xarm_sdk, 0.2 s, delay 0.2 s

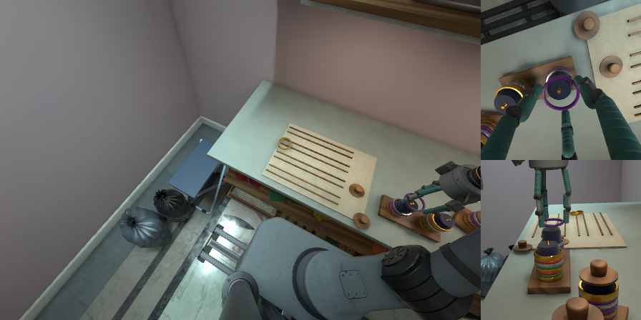R 480 -269 136, 0 1 -100, -43 90 1, 67. Base. Camera -3 200 788, 43 24 -87, 49 -87 0
arm.set_servo_cartesian([479.8, -269.4, 136.1, 179.4, 0.1, -154.5])
arm.set_gripper_position(445)
base.move(0.0, 0.0, 0.0)

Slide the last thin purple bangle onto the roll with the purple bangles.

arm.set_servo_cartesian([480.3, -272.6, 136.1, 179.8, 0.1, -154.6])
arm.set_gripper_position(421)
base.move(0.0, -0.1, 0.0)
